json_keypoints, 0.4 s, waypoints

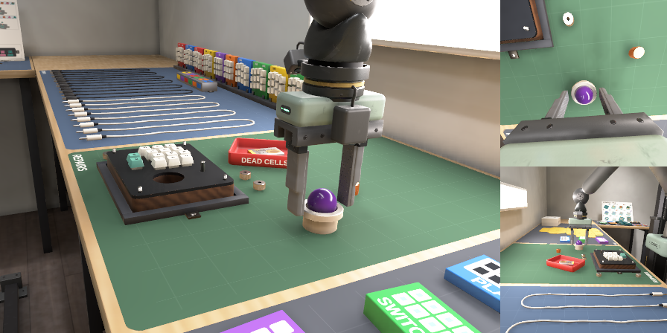R 60 -526 36, 0 1 -100, 2 -100 -1, 59. Base. Camera -315 -247 235, 84 -42 -34, -43 -90 3
{"arm": {"points": [60.1, -526.4, 156.0, 59.1, -486.4, 36.2, 60.4, -565.0, 35.8]}, "base": [0.0, 0.0, 0.000]}

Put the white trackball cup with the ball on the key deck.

{"arm": {"points": [59.8, -526.5, 152.8, 58.9, -486.6, 33.0, 60.2, -565.2, 32.6]}, "base": [-0.1, 0.0, 0.000]}
